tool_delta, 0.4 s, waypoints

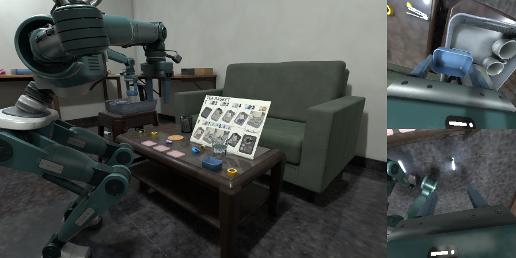R -121 95 738, 1 100 0, 78 0 -63, 70. L -462 150 1637, 1 100 0, -76 1 65, 82. Base. Camera 817, 0 26 96, 100 1 0

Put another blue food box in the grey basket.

R500500500 L488542531499500500498 B500500500
